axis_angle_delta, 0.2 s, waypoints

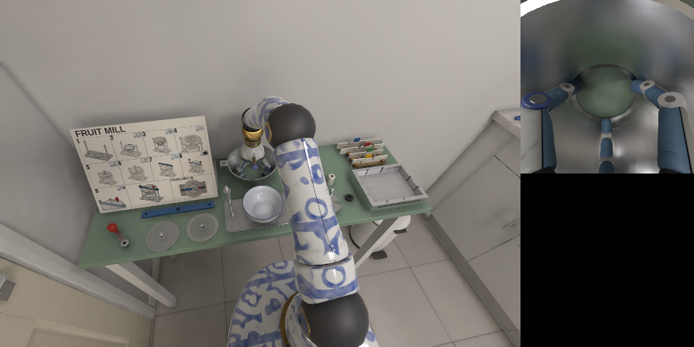R 626 51 840, 1 3 -100, 56 83 3, 79, tips 0 -49 147, 41 22 148, -41 22 148. Base. Head -11 50. Camera 14 136 1548, 63 -12 -77, -19 -98 0

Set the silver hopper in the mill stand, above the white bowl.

position: -0.1 0.0 -0.5; rotation: -0.70 0.71 0.02 1.5; gripper: 14.2; thumb: 0.0 -4.8 -1.2; index: 5.3 3.7 -2.2; middle: -5.2 3.8 -2.3
base: 0.0 0.0 0.0
